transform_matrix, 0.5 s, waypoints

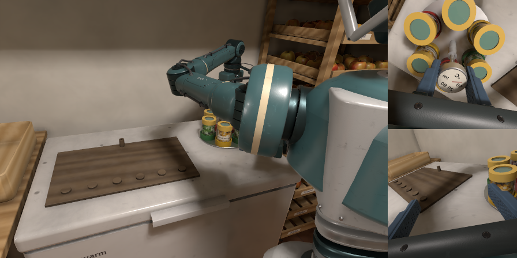R 325 246 112, 8 99 -11, 100 -8 0, 108. L 530 355 174, 1 0 -100, -90 43 -1, 38. Base. Camera -413 219 506, 85 25 -45, 31 -95 5
right matrix: 0.004 0.997 0.076 0.325 0.106 -0.076 0.991 0.246 0.994 0.004 -0.106 0.112; gripper: 0.108
left matrix: -0.426 -0.905 0.013 0.530 -0.905 0.426 0.003 0.355 -0.008 -0.010 -1.000 0.174; gripper: 0.038
base: 0.000 0.000 0.000

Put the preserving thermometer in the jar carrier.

right matrix: 0.004 0.997 0.076 0.325 0.106 -0.076 0.992 0.246 0.994 0.004 -0.106 0.112
left matrix: -0.426 -0.905 0.006 0.530 -0.905 0.426 -0.002 0.354 -0.001 -0.006 -1.000 0.120; gripper: 0.001
